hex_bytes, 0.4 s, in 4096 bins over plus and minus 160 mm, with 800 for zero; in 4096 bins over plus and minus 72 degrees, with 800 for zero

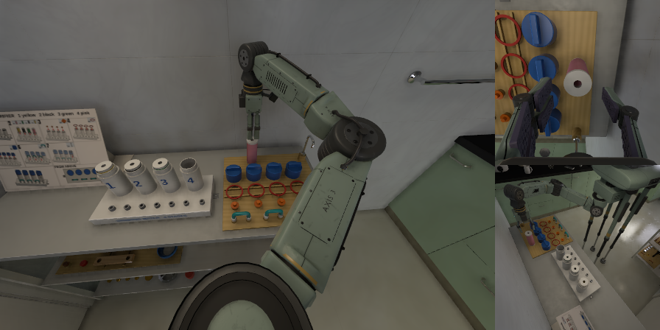R 18 360 557, 0 100 0, -9 0 100, 66. Base. Head -5 45. Camera 547, 0 71 71, 100 0 0

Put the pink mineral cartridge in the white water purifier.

7F780D9A2800800800724800800800800800
